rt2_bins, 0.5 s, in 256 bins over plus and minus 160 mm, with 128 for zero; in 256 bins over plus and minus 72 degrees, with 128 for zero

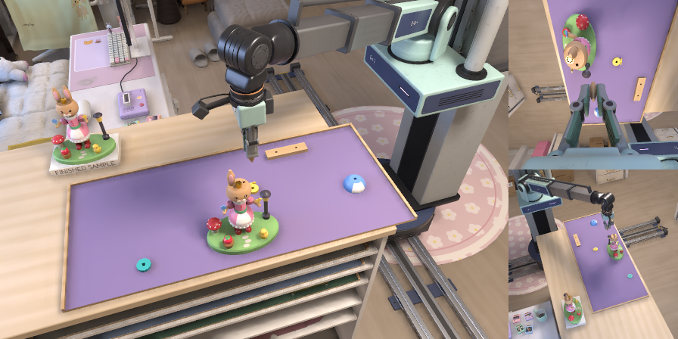R 724 418 1083, 0 -1 -100, -2 -100 1, 11. Base. Camera 879 1042 1669, -17 -68 -71, -96 29 -4

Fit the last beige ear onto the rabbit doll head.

0 139 140 112 129 128 127 255 128 128 128
